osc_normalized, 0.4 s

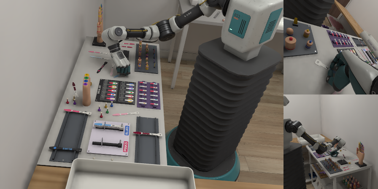R 413 -390 -5, 0 0 -100, -9 100 0, 0, tips 17 36 106, 19 56 107, 7 44 66, -10 42 59, -21 41 53. Base. Camera 1171 579 854, -54 -57 -63, -78 62 11

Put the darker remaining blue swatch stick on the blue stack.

[0.140, 0.098, 0.302, -0.009, -0.004, -0.294, 1.00, 0.000, 0.000, 0.000, 0.000, 0.000, 0.000, 0.000, 0.000, 0.000, 0.000, 0.000, 0.000, 0.000, 0.000, 0.000, 0.000, 0.000, 0.000]
